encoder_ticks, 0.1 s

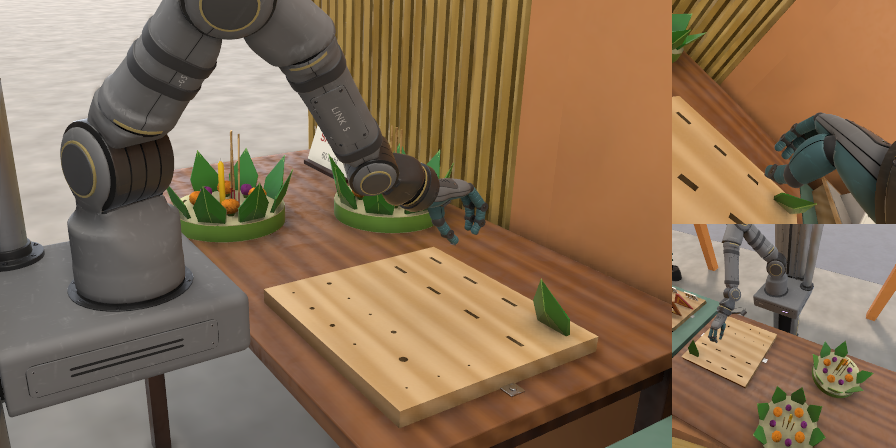R joints 69 35 55 130 -2 -28 -32, 523 -76 119, 40 0 -92, 92 -1 40, 20, tips 13 23 105, 18 56 105, 3 55 105. Torso joints 558. Base. Camera -132 -814 507, 48 80 -36, 86 -51 0
2837,2451,2678,3531,2024,1735,1687,20,13,23,105,18,56,105,3,55,105,558,0,0,2048

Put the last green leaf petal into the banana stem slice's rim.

2962,2565,2696,3423,1840,1842,1707,20,13,23,105,18,56,105,3,55,105,558,0,0,2048
